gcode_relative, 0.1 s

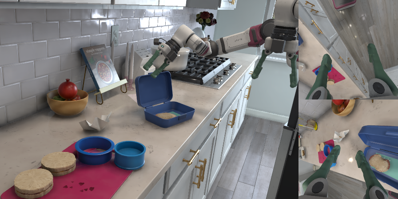R 496 -551 228, 59 -32 -74, -76 11 -65, 45. L 538 -42 315, 0 0 -100, 0 100 0, 100. Camera 1454 199 518, -75 -58 -33, -63 77 8

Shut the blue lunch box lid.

T1 G91 G1 X0.5 Y-5.1 Z3.7 A3.9 B-0.8 C-4.9 S44.7
